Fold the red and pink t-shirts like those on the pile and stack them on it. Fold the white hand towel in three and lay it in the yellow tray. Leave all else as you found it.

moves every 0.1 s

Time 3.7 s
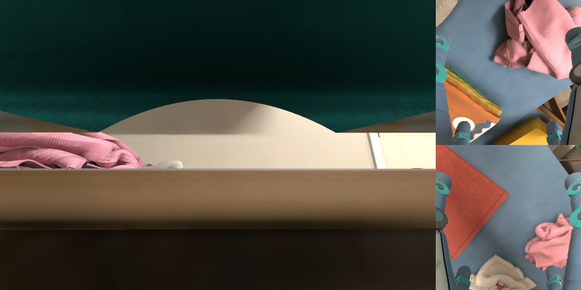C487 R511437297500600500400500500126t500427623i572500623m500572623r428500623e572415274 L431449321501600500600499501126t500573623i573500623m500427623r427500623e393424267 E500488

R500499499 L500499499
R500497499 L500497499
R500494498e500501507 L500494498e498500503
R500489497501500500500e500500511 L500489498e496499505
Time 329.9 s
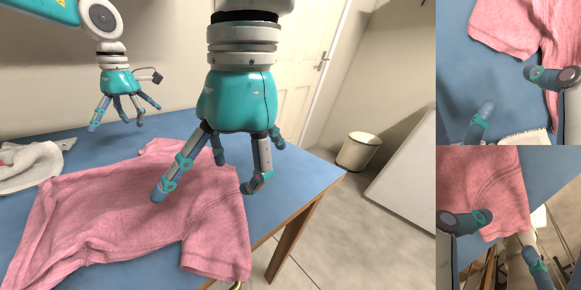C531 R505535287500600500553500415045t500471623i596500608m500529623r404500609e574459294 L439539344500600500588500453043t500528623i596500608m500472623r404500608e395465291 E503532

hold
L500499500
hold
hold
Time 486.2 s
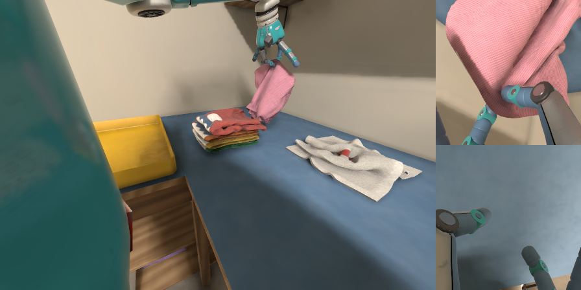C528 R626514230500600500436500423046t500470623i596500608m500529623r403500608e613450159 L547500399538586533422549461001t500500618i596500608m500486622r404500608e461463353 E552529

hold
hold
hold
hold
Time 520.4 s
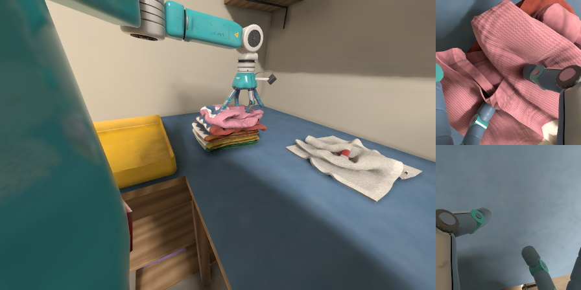C528 R626515230500600500436500423046t500470623i596500608m500529623r403500608e613449160 L521537387500600500543500410043t500528623i590500614m500472623r408500612e458474354 E552529

L499507499
L499503500i503500497
Li503500497m500499500
Li503500497
Li502500498
Lt500501501
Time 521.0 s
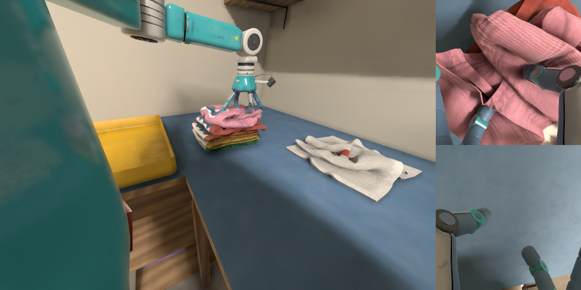C528 R626515230500600500436500423046t500470623i596500608m500529623r403500608e613449160 L521539387500600500543500410043t500529623i592500612m500472623r408500612e458475354 E552529

hold
Li502500498
Li502500498m500499501
Lt500501500i502500498
Lt500509500m500491501
Lt500519499m500480500
Lt500530498m500469498
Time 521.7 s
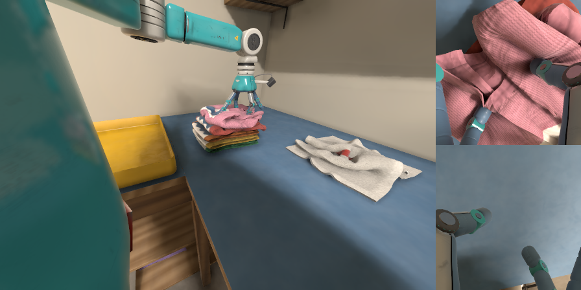C528 R626515230500600500436500423046t500470623i596500608m500529623r403500608e613449160 L521539387500600500543500410066t500541623i590500614m500461624r408500612e458475354 E552529

Lt500529496m500469496
Lt500522496m500475495
Lt500512497m500484496
Lt500505499
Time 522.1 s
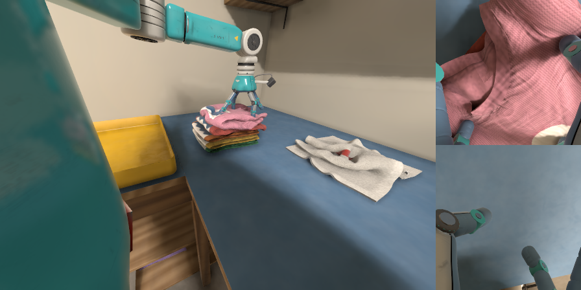C528 R626514230500600500436500423046t500470623i596500608m500529623r403500608e613449160 L521539387500600500543500410119t500566620i590500614m500434620r408500612e458475354 E552529

Lt500495502i506500495m500499501
Lt500482503i505500495m500517504r497500497
Lt500471502i503500498m500534503r499500499
Lt500465497i498500501m500548496r501500501
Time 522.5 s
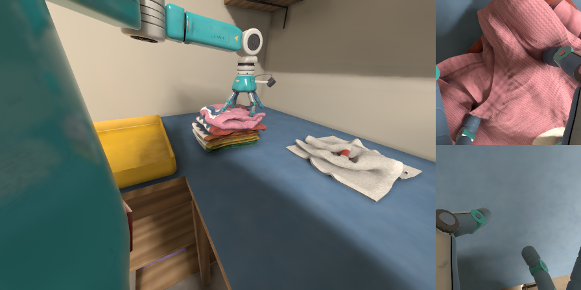C528 R626514230500600500436500423046t500470623i596500608m500529623r403500608e613449160 L521539387500600500543500410079t500545623i593500612m500453623r409500613e458475354 E552529

Lt500469494i496500503m500545490r503500502
Lt500481495i495500504m500528491r504500503
Lt500494499i494500504m500506498r505500503
Lt500492501m500502502r506500504
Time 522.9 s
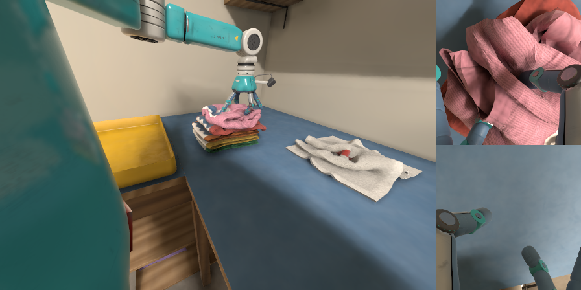C528 R626514230500600500436500423046t500470623i596500608m500529623r403500608e613449160 L521539387500600500543500410025t500523618i587500616m500484616r413500616e458475354 E552529

Lt500496502i495500503m500496504r506500504
Lt500498502i494500503m500496503r506500503
Lt500499502m500497503r504500502
Lm500498502r501500501
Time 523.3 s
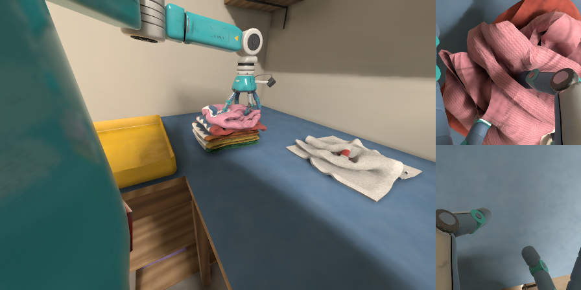C528 R626514230500600500436500423046t500470623i596500608m500529623r403500608e613449160 L521539387500600500543500410026t500519621i581500619m500480621r418500619e458475354 E552529

Lt500499501i501500499m500498502r499500499
Li505500497r497500498
Lt500500501i507500496m500498501r495500497
Li508500496r494500496
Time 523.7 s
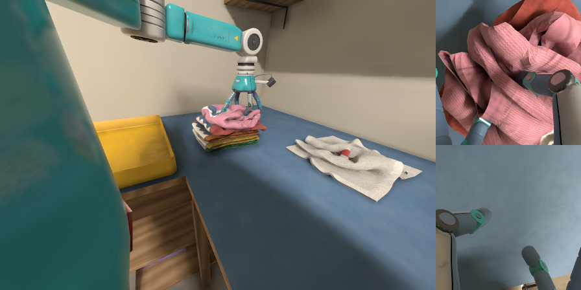C528 R626514230500600500436500423046t500470623i596500608m500529623r403500608e613449160 L521539387500600500543500410027t500519622i585500616m500479622r413500616e458475354 E552529

Li507500496r495500496
Li505500496r495500496
Li503500497r494500495
Li503500497m500499501
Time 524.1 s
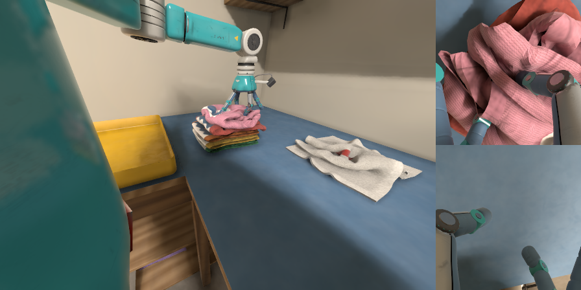C528 R626514230500600500436500423046t500470623i596500608m500529623r403500608e613449160 L521539387500600500543500410028t500519623i590500614m500478622r410500614e458475354 E552529

L499500499r495500496
Li505500496
L499499500
Li505500496
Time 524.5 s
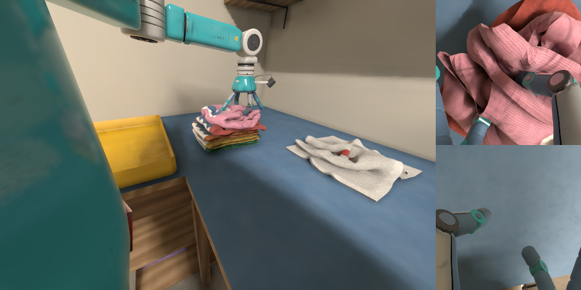C528 R626514230500600500436500423046t500470623i596500608m500529623r403500608e613449160 L521539387500600500543500410028t500519623i592500612m500477623r406500611e458475354 E552529

hold
Lr499500499
hold
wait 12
L499497499t500502500m500498500r497500498
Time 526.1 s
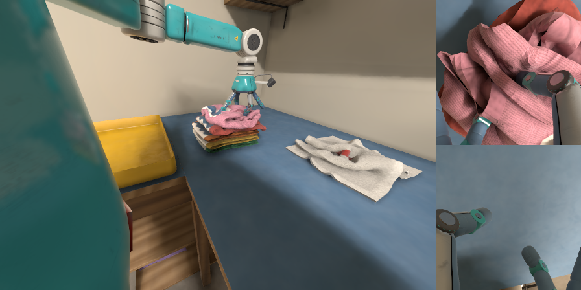C528 R626514230500600500436500423046t500470623i596500608m500529623r403500608e613449160 L521539387500600500543500410028t500519623i595500610m500477623r407500611e458475354 E552529

L499495499t500512502m500489501
L500494500t500526501i501500499m500477501
L500494500t500529500m500473500
L499494499
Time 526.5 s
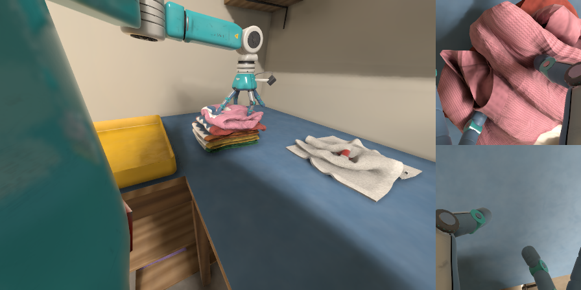C528 R626515230500600500436500423046t500470623i596500608m500529623r403500608e613449160 L521537387500600500543500410075t500545624i595500610m500456624r404500609e458474354 E552529

L499494499t500511499
L499495500i502500498
hold
hold
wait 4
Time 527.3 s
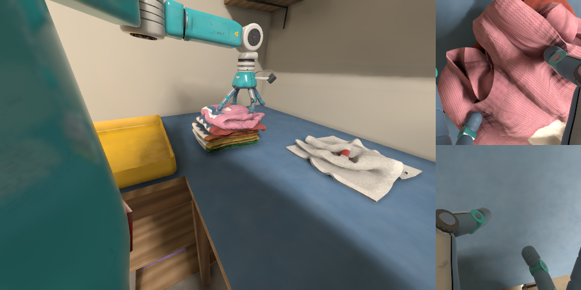C528 R626514230500600500436500423046t500470623i596500608m500529623r403500608e613449160 L521536387500600500543500410090t500552623i595500610m500449623r404500609e457474354 E552529

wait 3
Lt500506500m500494500
L499499499t500515500m500486500
Lt500513500
hold
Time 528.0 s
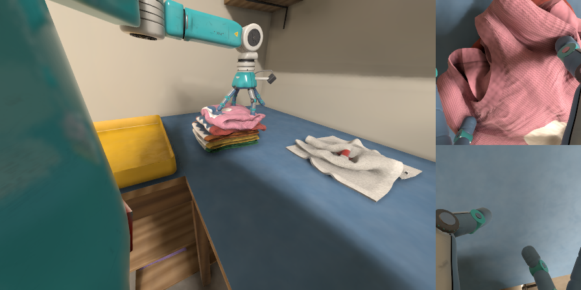C528 R626514230500600500436500423046t500470623i596500608m500529623r403500608e613449160 L521536387500600500543500410114t500564624i595500610m500437623r404500609e457474354 E552529

hold
L500499500m500498500
hold
hold
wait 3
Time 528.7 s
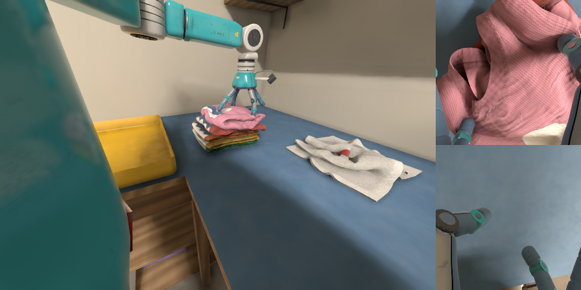C528 R626514230500600500436500423046t500470623i596500608m500529623r403500608e613449160 L521536387500600500543500410118t500566623i595500610m500435623r404500609e458474354 E552529

hold
L499492499
L499485499
L500478499
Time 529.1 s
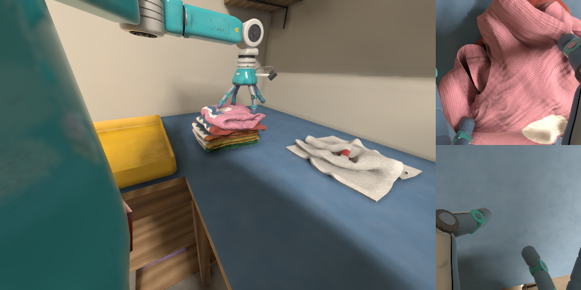C528 R626514230500600500436500423046t500470623i596500608m500529623r403500608e613449160 L521534387500600500543500410118t500566623i595500610m500434623r404500609e457473354 E552529

L500475498
L501470497500501500500
L502467495500503500500
L504465492500505500500
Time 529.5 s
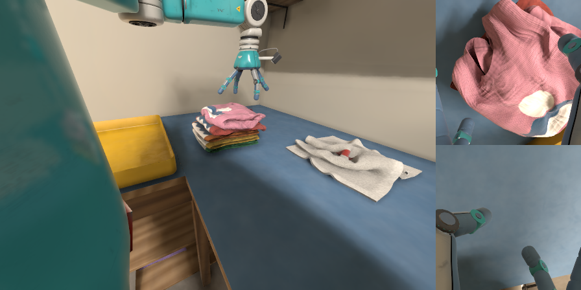C528 R626514230500600500436500423046t500470623i596500608m500529623r403500608e613449160 L522520385500600500541500409118t500566623i595500610m500434623r404500609e457468354 E552529

L506465488500506500500e503481498
L509466484500507500500e506483498
L511469481500507500500
L511475481500506500500
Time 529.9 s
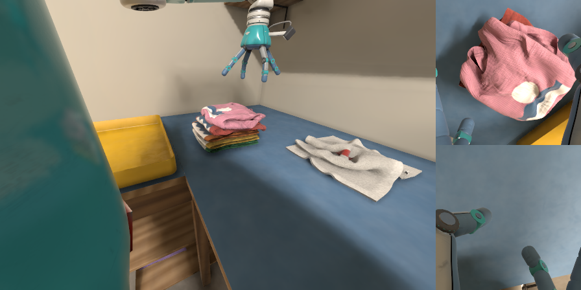C528 R626514230500600500436500423046t500470623i596500608m500529623r403500608e613449160 L526507378500600500531500405118t500566623i595500610m500434623r404500609e459461353 E552529

L510479483500504500500
L509483485500503500500
L507487488500503500500
L503493492
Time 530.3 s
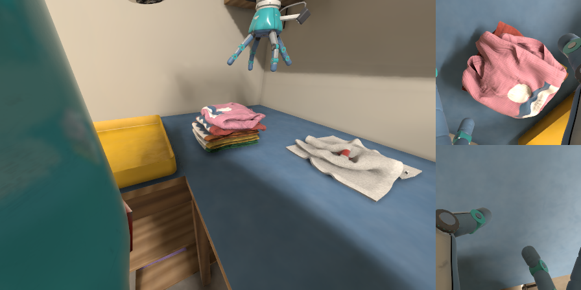C528 R626514230500600500436500423046t500470623i596500608m500529623r403500608e613449160 L530501373500600500527500404118t500566623i595500610m500434623r404500609e462458353 E552529

hold
hold
L499498500
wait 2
L499501503t500491500i501500499m500508500
